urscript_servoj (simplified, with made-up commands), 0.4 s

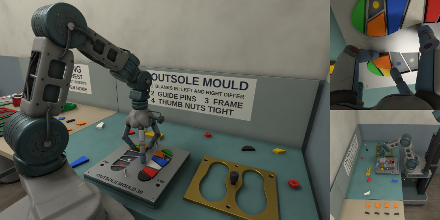R joints -69 84 14 117 0 49 -140, 445 71 52, 0 0 -100, -58 82 0, 42, tips 0 -31 156, 98 0 156, 0 30 156, -97 0 156. Torso joints 517. Base. Camera -133 -315 450, 84 42 -34, 44 -90 0
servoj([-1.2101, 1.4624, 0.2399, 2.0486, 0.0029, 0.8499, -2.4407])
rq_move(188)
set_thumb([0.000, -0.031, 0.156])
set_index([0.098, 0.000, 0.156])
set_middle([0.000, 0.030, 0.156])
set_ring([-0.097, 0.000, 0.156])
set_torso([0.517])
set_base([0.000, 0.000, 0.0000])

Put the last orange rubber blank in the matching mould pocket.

servoj([-1.2098, 1.4619, 0.2423, 2.0504, 0.0029, 0.8458, -2.4333])
rq_move(178)
set_thumb([0.000, -0.035, 0.157])
set_index([0.097, 0.000, 0.156])
set_middle([0.000, 0.034, 0.157])
